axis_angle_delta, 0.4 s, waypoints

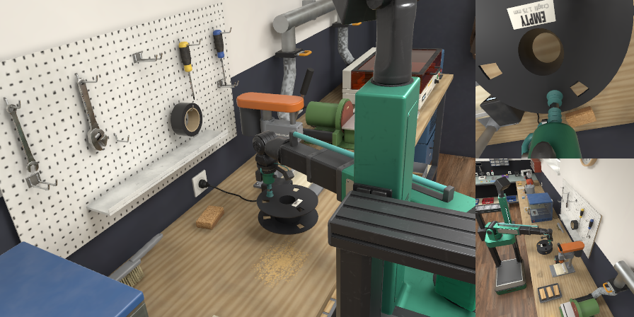R 295 627 135, 0 0 -100, -100 3 0, 0. Camera -778 -5 880, 74 51 -43, 53 -84 -10

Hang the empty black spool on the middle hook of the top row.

position: -3.4 3.0 15.3; rotation: 1.00 -0.01 0.04 21.6
